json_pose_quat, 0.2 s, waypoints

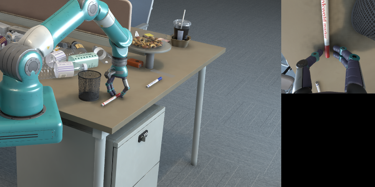R 442 289 14, 0 0 -100, -71 70 0, 24, tips 0 -20 122, 10 18 123, -10 18 123. Camera -1 -1363 761, 28 87 -40, 96 -28 8
{"arm": {"position": [0.442, 0.289, 0.014], "rotation": [0.002, -0.388, 0.922, -0.001], "gripper": 0.024, "thumb": [0.000, -0.020, 0.122], "index": [0.010, 0.018, 0.123], "middle": [-0.010, 0.018, 0.123]}}

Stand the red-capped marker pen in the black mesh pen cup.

{"arm": {"position": [0.442, 0.289, 0.011], "rotation": [0.001, -0.387, 0.922, -0.001], "gripper": 0.018, "thumb": [0.000, -0.016, 0.122], "index": [0.010, 0.015, 0.124], "middle": [-0.010, 0.015, 0.123]}}
